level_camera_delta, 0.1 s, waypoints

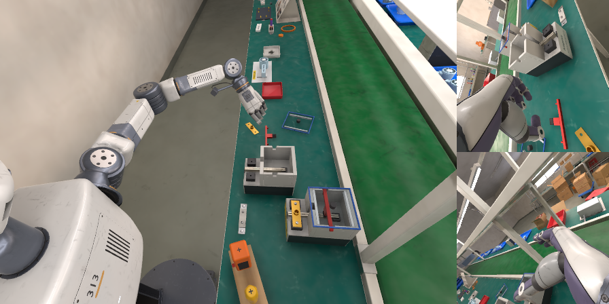R 138 387 -14, 11 16 98, 99 -7 -10, 96, tips 15 -12 123, 21 106 124, 4 106 125, -13 107 122, -28 104 102. L 43 633 697, 32 94 11, -33 0 95, 18, tips 17 -23 106, 17 -69 108, 6 -43 74, -10 -40 66, -22 -39 59. Camera 774, -9 76 64, 99 12 0

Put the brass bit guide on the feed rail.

R500500500 L490544561507476486499t500500500i500500500m500500501r500500500l501499502
